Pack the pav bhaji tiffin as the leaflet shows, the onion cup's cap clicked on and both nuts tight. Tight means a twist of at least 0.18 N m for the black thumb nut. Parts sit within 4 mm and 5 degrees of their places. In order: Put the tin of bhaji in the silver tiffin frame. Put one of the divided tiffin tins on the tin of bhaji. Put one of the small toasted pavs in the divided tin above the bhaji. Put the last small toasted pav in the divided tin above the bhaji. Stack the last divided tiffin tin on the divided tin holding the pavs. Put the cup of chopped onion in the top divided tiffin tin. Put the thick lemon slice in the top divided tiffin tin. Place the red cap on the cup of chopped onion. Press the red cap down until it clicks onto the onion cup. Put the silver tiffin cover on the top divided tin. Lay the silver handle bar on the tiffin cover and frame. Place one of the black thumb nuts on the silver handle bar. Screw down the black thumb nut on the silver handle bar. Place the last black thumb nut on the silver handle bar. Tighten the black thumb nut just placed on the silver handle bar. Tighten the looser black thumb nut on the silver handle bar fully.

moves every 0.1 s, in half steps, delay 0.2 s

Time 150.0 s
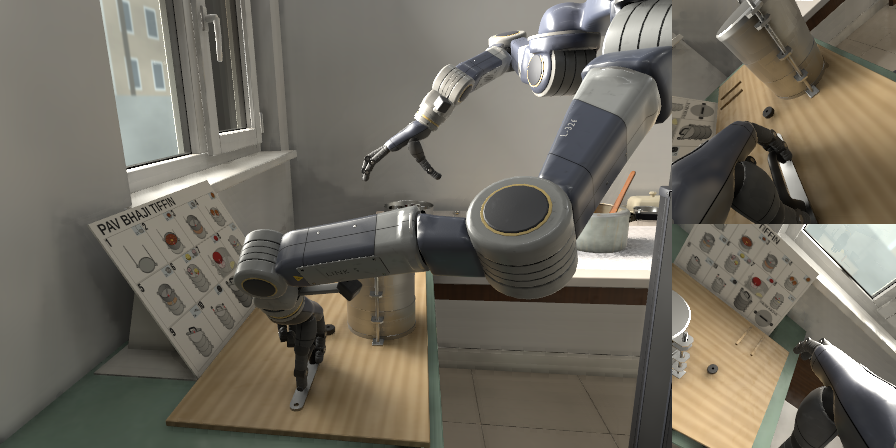C514 R534544513500600500401500516096t515466608i521628609m504628610r488629606l470623586e611472566 L483598413500600500480500402067t515501625i524428625m506410625r490460566l479461560e542532356

Lt500501500i500505500
Li500505500
Li500505500
Lt500501500i500505500
Li500505500
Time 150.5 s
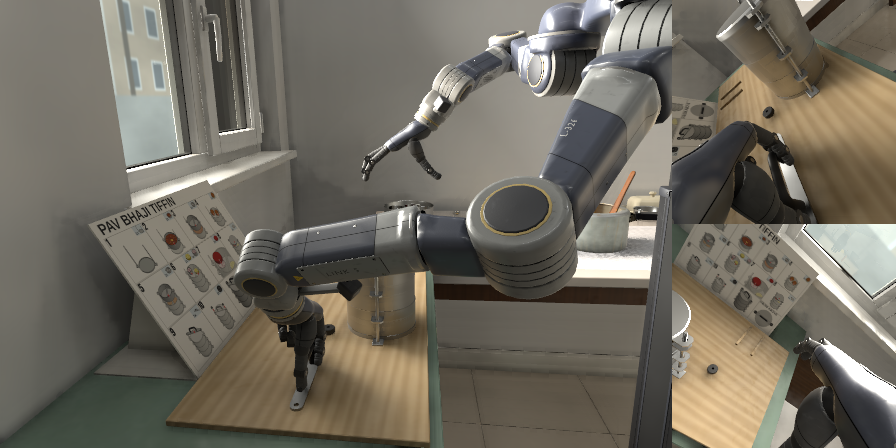C514 R534544513500600500401500516096t515466608i521628609m504628610r488629606l470623586e611472566 L483598413500600500480500402064t515503625i524436625m506410625r490460566l479461560e542532356

Li500505500
Li500505500
Lt501501500i500506500
Li500506500
Lt501500500i500503500m500501500
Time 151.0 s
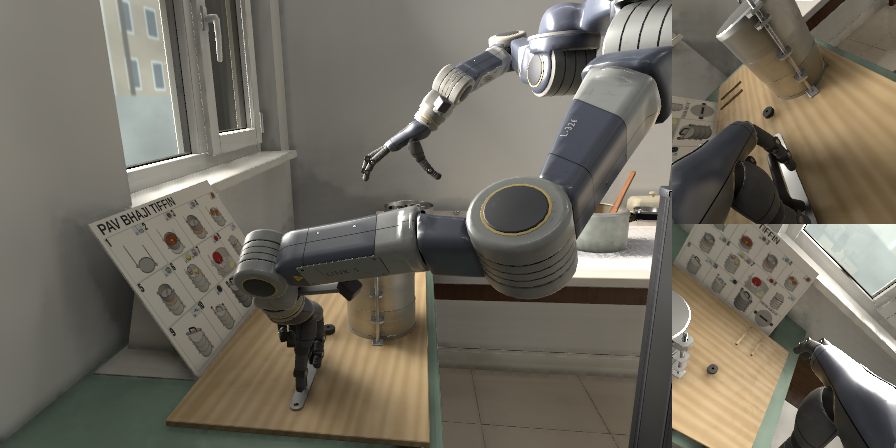C514 R534544513500600500401500516096t515466608i521628609m504628610r488629606l470623586e611472566 L483598413500600500480500402062t514504625i524443626m506410625r490460566l479461560e542532356

Lt500494501i499502499m500503500r500500499l500500499
Lt500496500i500502500m500505500r499500500l501500500
Lt500497500i500502500m500505500r499500500
Lt500498499m500501500
Lt500501500i500500499
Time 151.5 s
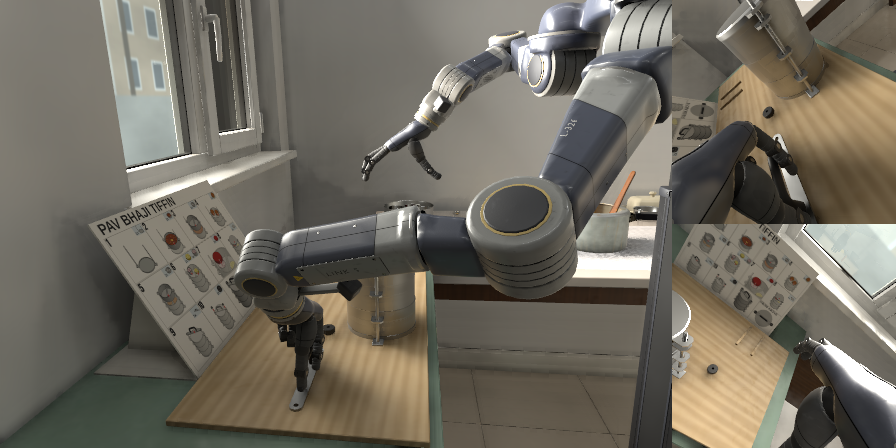C514 R534544513500600500401500516096t515466608i521628609m504628610r488629606l470623586e611472566 L483598413500600500480500402055t515501625i524448626m506413625r490460566l479461559e542532356

Lt500500501i500499500m500499500
Lt500501501i500497501m500499500l500500499
Lt500502500i500496501m500497500l500500499
Lt500503500i500496500m500496500l500500499
Lt500505499i500493500m500494500l500500501
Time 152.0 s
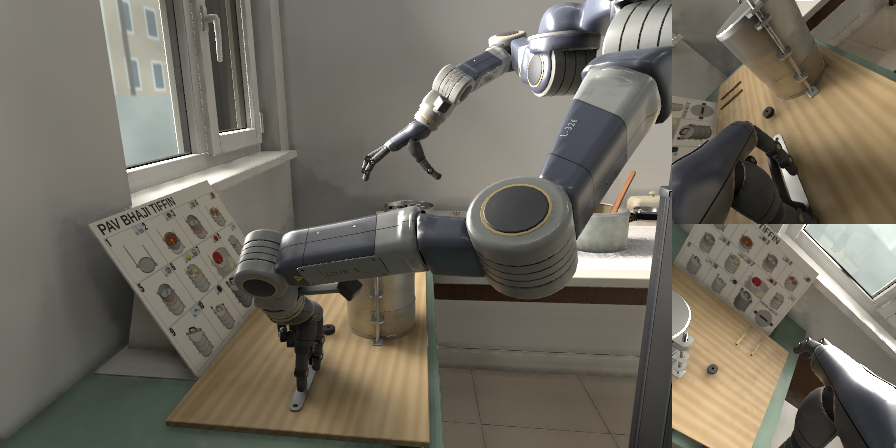C514 R534544513500600500401500516096t515466608i521628609m504628610r488629606l470623586e611472566 L483598413500600500480500402056t515502625i524448626m506413625r489460566l479461559e542532356

Lt500508498i500481500m500487500r501500500
Li501471500m500491500
Lt500505499i499473500m500497500
Li500473499
Lt500499501
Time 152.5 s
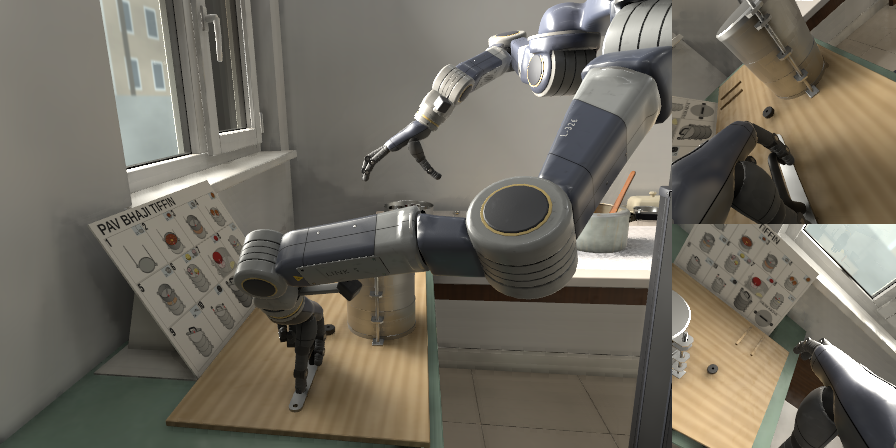C514 R534544513500600500401500516096t515466608i521628609m504628610r488629606l470623586e611472566 L483598413500600500480500402080t515510624i524428626m506400626r490460566l478461560e542532356

Lt500496501i500491499
Lt500494502
Lt500494501
hold
hold
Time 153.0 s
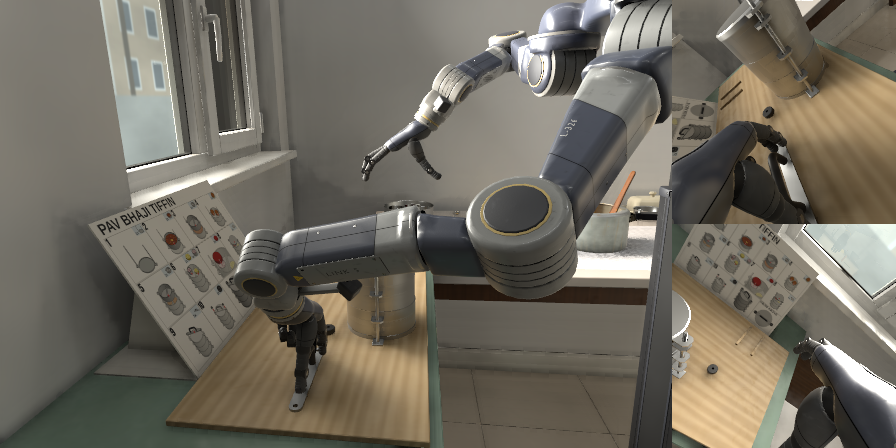C514 R534544513500600500401500516096t515466608i521628609m504628610r488629606l470623586e611472566 L483598413500600500480500402091t515508624i524402625m506402626r490460566l478461560e542532356

Lt500499499
Lt500501499
L501498498
L500498497
L498498496499498502500
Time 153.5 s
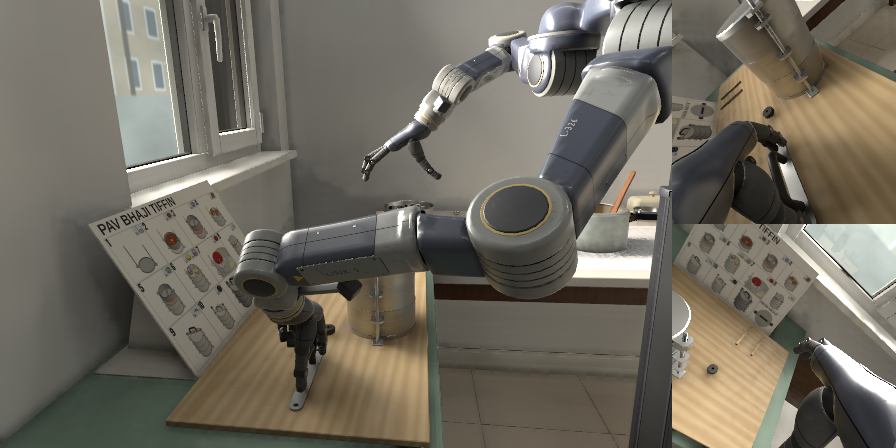C514 R534544513500600500401500516096t515466608i521628609m504628610r488629606l470623586e611472566 L483598413500600500480500402088t515504624i524402625m506402626r490460566l478461560e542532356

L498498496
L499498494500498500500
hold
L501500498
hold
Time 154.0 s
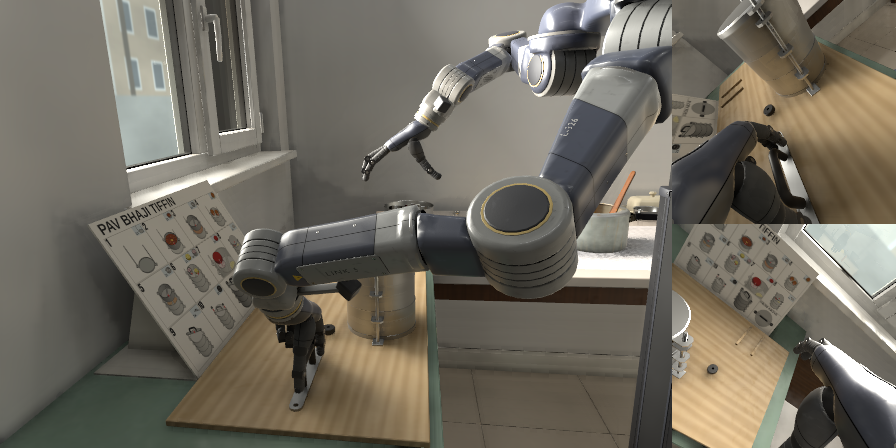C514 R534544513500600500401500516096t515466608i521628609m504628610r488629606l470623586e611472566 L483598412500600500482500402088t515505624i524402625m506402626r490460566l478461560e542532356

hold
Lt500494500i500505500m500504500
hold
Lt500494500i500505500m500504500
Lt500494500i500505500m500505500
Lt500494500i500505500
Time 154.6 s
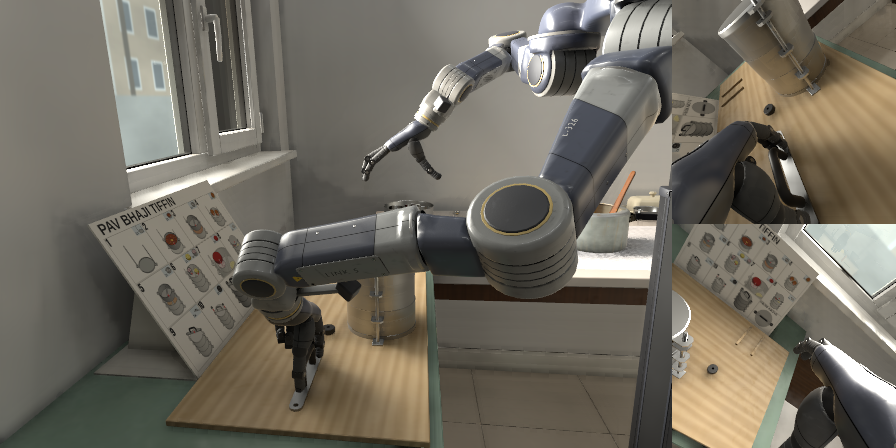C514 R534544513500600500401500516096t515466608i521628609m504628610r488629606l470623586e611472566 L483598412500600500482500402078t515499624i524407625m506405626r490460566l478461560e542532356

Lt500494500i500505500m500505500
Lt500499500i500505500m500505500
Lt500499500i500501500m500500499
Lt500494500i500502500m500501499r500500499l501500499
Lt500488500i500503500m500503499r500500497l501500497
Lt500486500i499505500m500505500
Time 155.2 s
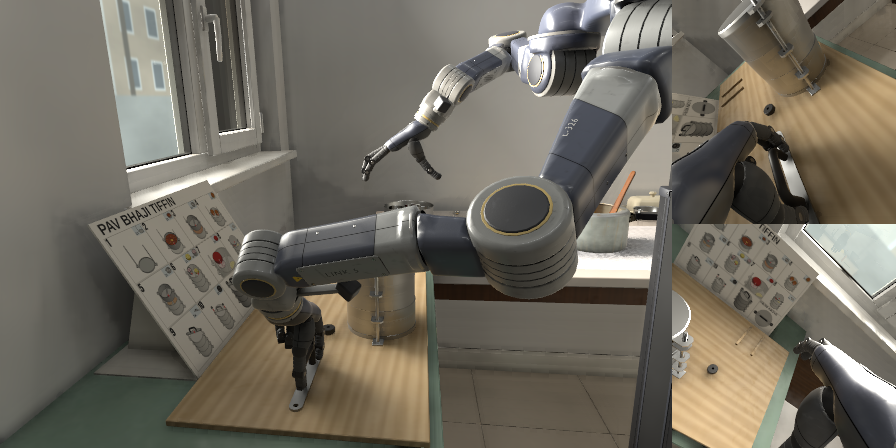C514 R534544513500600500401500516096t515466608i521628609m504628610r488629606l470623586e611472566 L483598412500600500482500402069t515496624i524413625m506410625r490460566l478461560e542532356

Lt500488500m500506500r500500497l501500497
Lt501488500i499506500m501509500r500500497l500500498
Lr500500497l500500498
Lr500500497l500500498
L503494500r500500497l500499498
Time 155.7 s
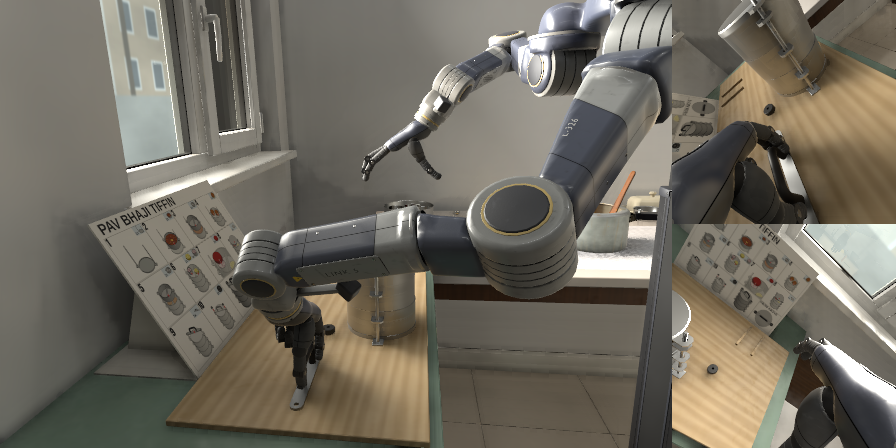C514 R534544513500600500401500516096t515466608i521628609m504628610r488629606l470623586e611472566 L483598412500600500482500402065t515492624i524414625m505409625r490460562l479461556e542532356

L503480500e495490491
L501460498t500488499r500499498l500499498e494484485
L500434497e495478481
L503412500e494470479
L503400500r499499499l500499499e491464477
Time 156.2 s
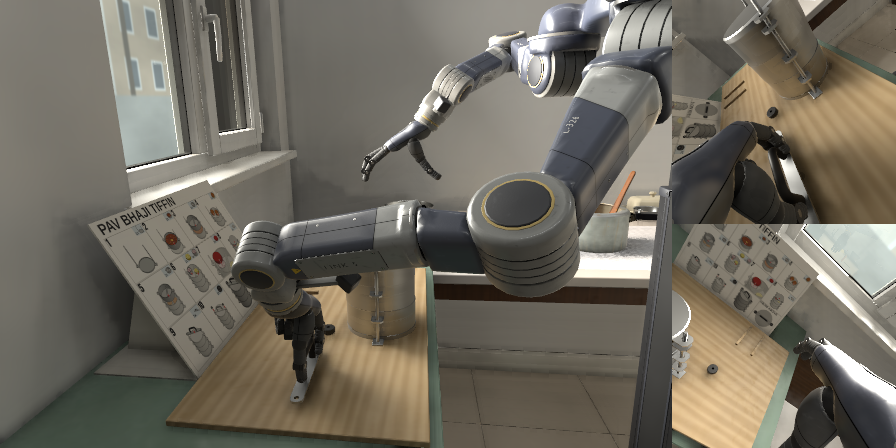C514 R534544513500600500401500516096t515466608i521628609m504628610r488629606l470623586e611472566 L483592412500600500482500402064t515492624i524415625m506410625r491460558l479459553e542529353

L504398501e488464480
L509400508e487464484
L516402518r500499499e488464490
L528410533e487470494
L539422547e488476498
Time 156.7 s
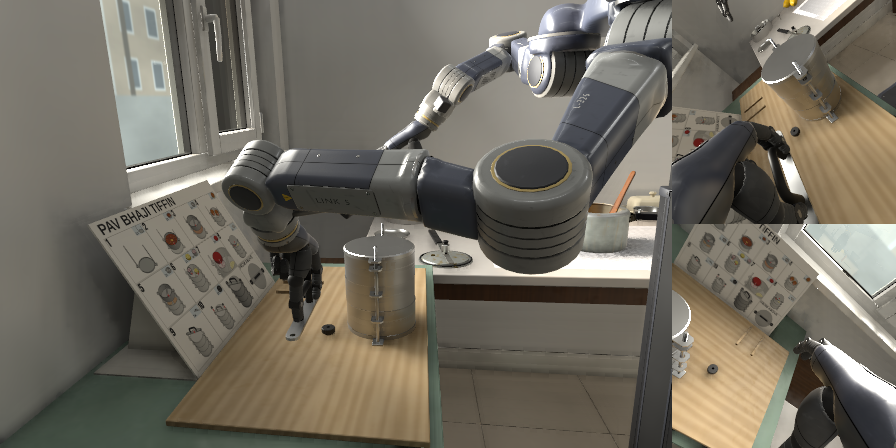C514 R534544513500600500401500516096t515466608i521628609m504628610r488629606l470623586e611472566 L484566414499600500482500402064t515492624i524415625m506410625r490459557l478458552e539520347

L550440562e488486506
L557458572e488492511
L562478576e488500518
L563490577e487504523
L565498581e484508529
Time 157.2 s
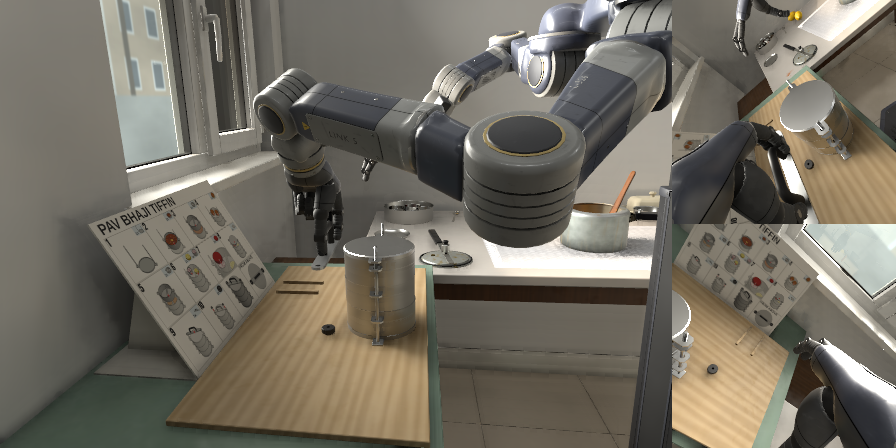C514 R534544513500600500401500516096t515466608i521628609m504628610r488629606l470623586e611472566 L496549429500600500482500402064t515492624i524415625m506409625r490458556l478458551e536516349

L564498580e482504532
L563498577e481502533
L557502567
L537512543
L518516520502498501500
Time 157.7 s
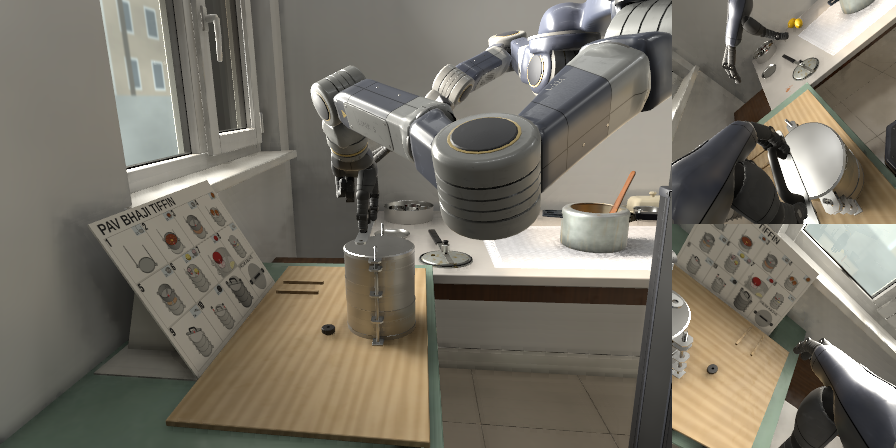C514 R534544513500600500401500516096t515466608i521628609m504628610r488629606l470623586e611472566 L511549449500600500482500402064t515492624i524415625m506409625r490458556l478458551e532517356

L507510504
hold
hold
hold
L501500498
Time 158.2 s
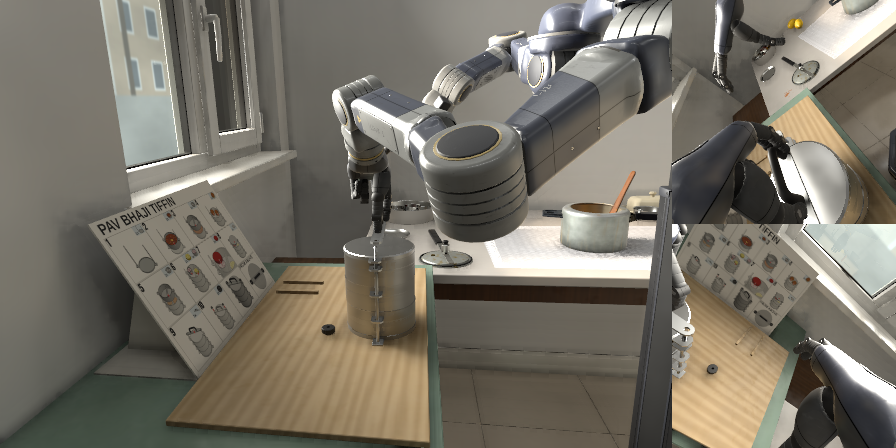C514 R534544513500600500401500516096t515466608i521628609m504628610r488629606l470623586e611472566 L516551455499600500483500402064t515492624i524415625m506409625r490458556l478458551e531519359

L498504499500502500500
L498508499503504500500
L501510498
L501510498
L501510498
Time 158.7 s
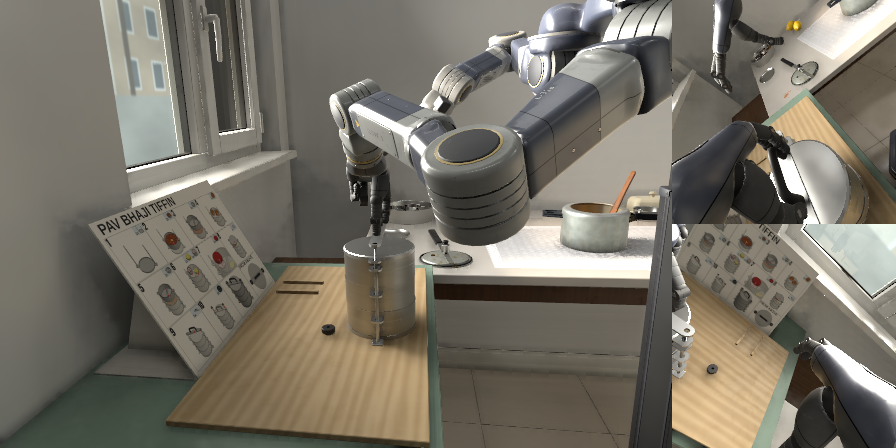C514 R534544513500600500401500516096t515466608i521628609m504628610r488629606l470623586e611472566 L516553455500600501481501402064t515492624i524415625m506409625r490458556l478458551e532520359

L501508498
hold
hold
L503500500
L503506500
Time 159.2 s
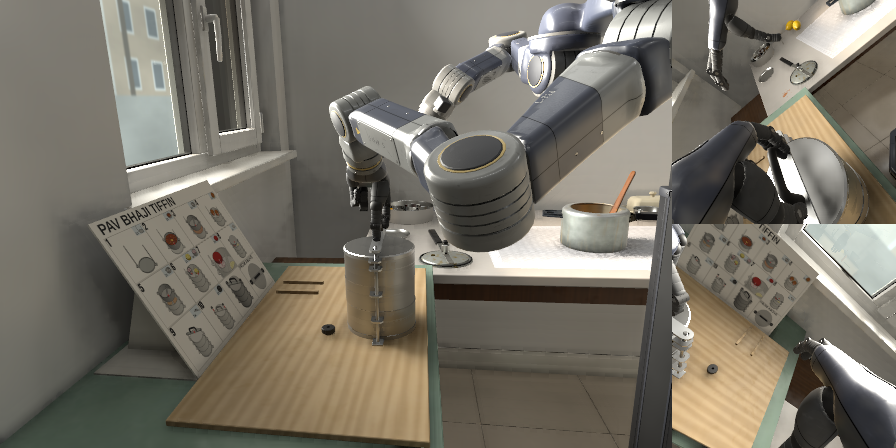C514 R534544513500600500401500516096t515466608i521628609m504628610r488629606l470623586e611472566 L515555455500600501481501402064t515492624i524415625m506409625r490458556l478458551e533521359

L501512498
L501514498
L501512498i497504500m502509499r500499499
L501508498
hold
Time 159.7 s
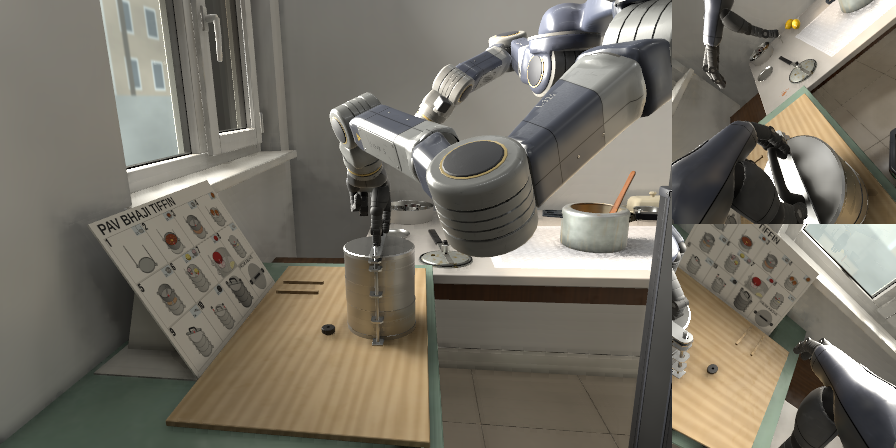C514 R534544513500600500401500516096t515466608i521628609m504628610r488629606l470623586e611472566 L516558455500600501481501402064t515492624i524415625m506410625r490458556l478458551e533522359

hold
Lm502508500
hold
Rt500502502i499497503m500493503r500498501
Rt502508507i497491508m500465506r499480507l500494506
Rt500515512i496484512m501430488r500434501l504459520
Rt499518511i496485509m502431470r502421475l507426503
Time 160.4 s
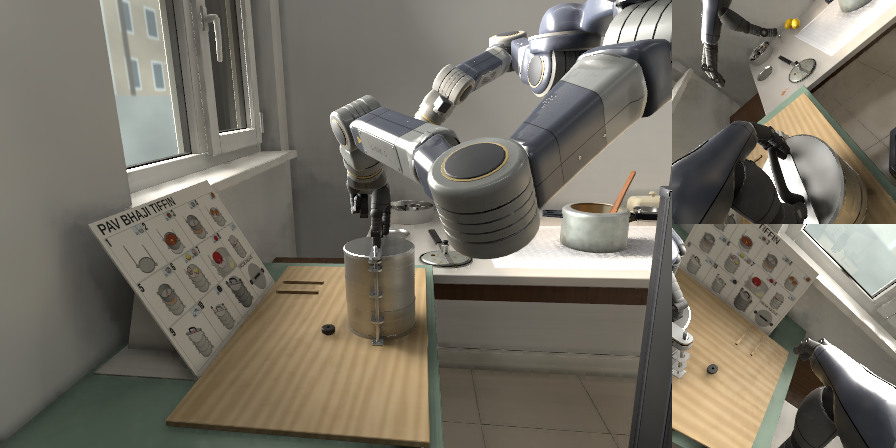C514 R534544513500600500401500516096t515468611i520625613m504616614r487623609l470622588e611472566 L516558455500600501481501402064t515492624i524416625m506409626r490457556l478458551e534523359

Rt501514508i497486507m502456464r503440452l508427468
Rt500508503m502484477l505460455
Rl501492472
Rm500498494l501500493
R500500497t499509501i500496501l501500496 Lt500491500i498503500m501507500
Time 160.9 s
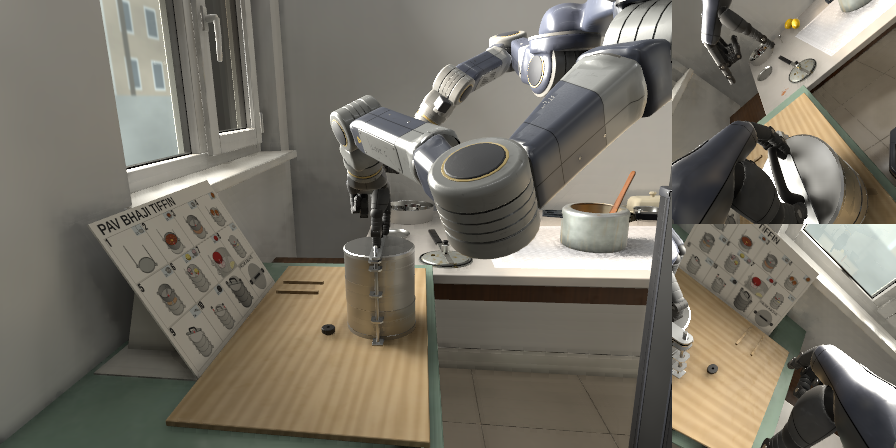C514 R534544513500600500401500516072t516488623i515606624m506544578r490541567l478539563e611472566 L516558455500600501481501402064t515492624i524416625m506409626r490457556l478458551e534523359

R490500490500496500500t500518502i500489502 Lt500497500i499501500m500502500
R478500477500488500500t500517501i500487501m500500499 Lt500501500i500499500m500499500
R459500459500478500500t500514500i500487500 Lt500502500i500498500m500498500
R443504443500472500500t500512500i500489500e416504489 L501498498t500503500i500496500m501497500
R435518437502468501500t500507500i500488500 L501484498t500504500i499495500m501496500e492486501
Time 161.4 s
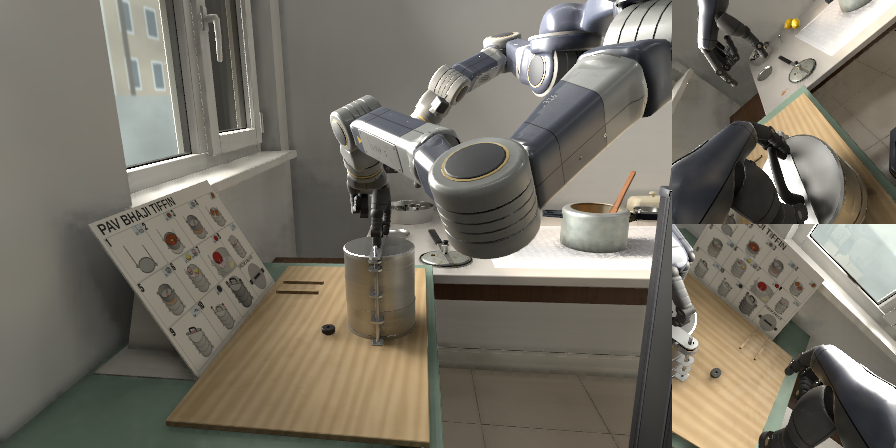C514 R530544509500600500401500510048t515505624i515593625m506543574r490540566l479539559e607473566 L516558455500600501481501402067t515493624i524415625m506408626r490457556l478458551e534523359

R437534435502466501500t500506500i500489500 L501464498t500509500i499489500m501492500r500502504l500501501
R445556445499470502500t500504500i500495500 L503436497t500507500i499489500m500495500r500501504l501502505
R456574456499476502500i500496500 L504418493500498500500i500494500m500499500r500502507l500501504
R473590470500484500500t500498500i500499500e451568484 L502428466499486502500i500500499m500503500l500501503e497464475
R485598483502492501500t500503500i500494500m500500499r500500499e467572486 L501452436498474499500i500503500r500500504l500500502e523480444
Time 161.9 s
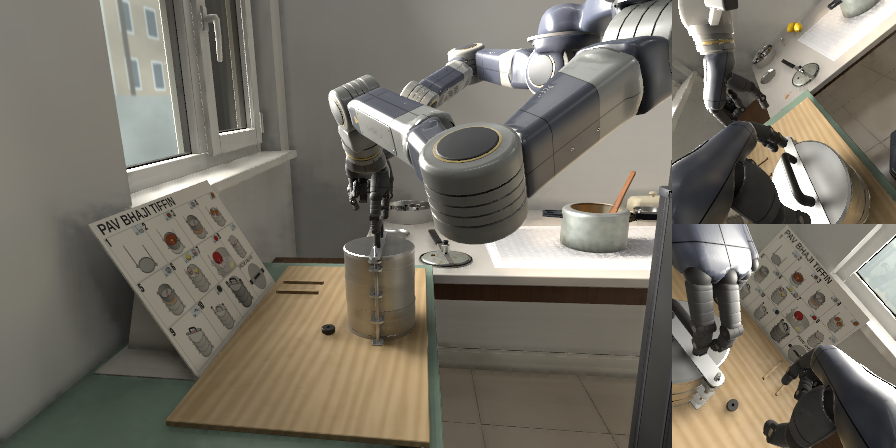C514 R512556493500600500402500480029t515516624i515578625m506543574r490540566l479539559e581483561 L515546455499600501481501402086t515502624i524401625m506401626r490459560l479460555e530517359

R495600491500496503500t500501500i500499500m501500500e486578489 L500476415500468500500r500500502e544500427
R501594496t500507499i500494499m500500499e498578490 L499492409500466500500r500500502l500500502e558512426
R501570498t500501500i500502500m500500501 L498500408500464497500r500500502e564514431
R502544501t500499500 L498500411498464499500l500500502e570512433
R502522501 L498500411500464500500r500500501e574514444
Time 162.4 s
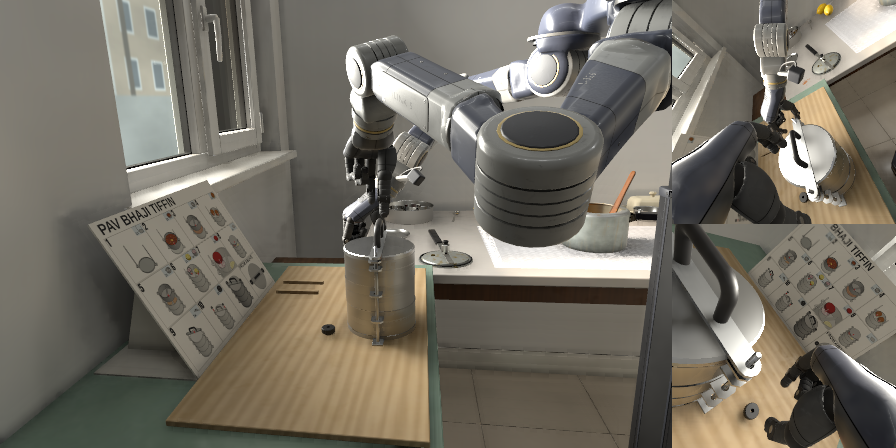C514 R510581490500600500403500475023t515520624i515573625m506543574r490540566l479539559e577501558 L515540433500600501511501401084t515503624i523404625m507403626r490460565l478460558e543516340

L498500411500464500500l501500501e576512451
R503498500 L498500411498466499500e575510455
L498500411498466499500l501501501e574508463
L497504412498466499500e575510471
L498510421497468500500e572514478
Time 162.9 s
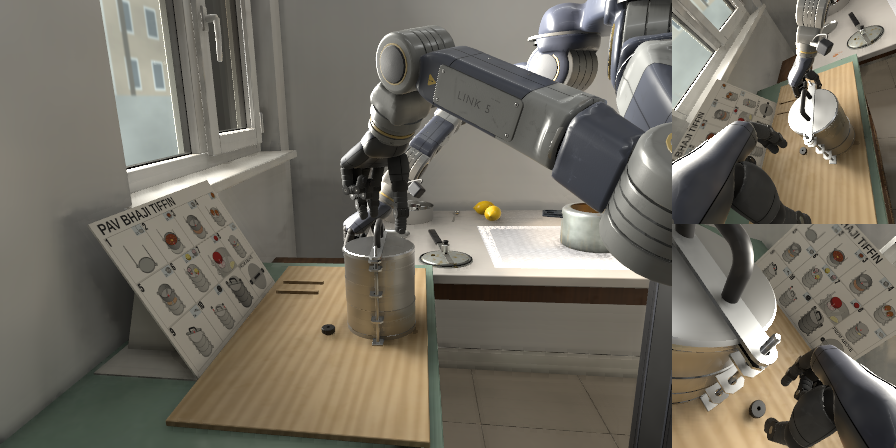C514 R510584490499600500403500475027t515517624i515576625m506543575r490540566l479539559e578504557 L514540409500600501543501410084t515503624i523404625m507403626r490460566l479461559e565520327

L500520449499480502500e554516490
L502526478500490500500e528516500
L501518496e507510504
hold
hold
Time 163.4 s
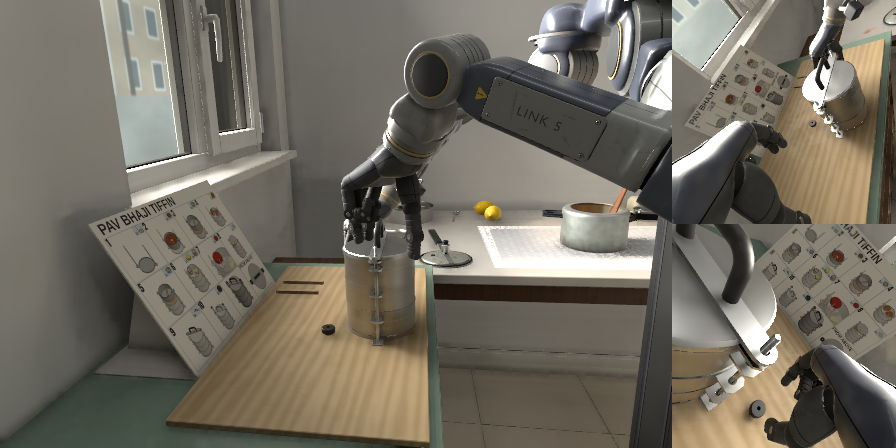C514 R510584490499600500403500475027t515517624i515576625m506543575r490540566l479539559e578504557 L513545397500600501558501418084t515503624i523404625m507403626r490460566l479461560e577524325

hold
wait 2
R502512501
R502526501
R503540500
R502548501
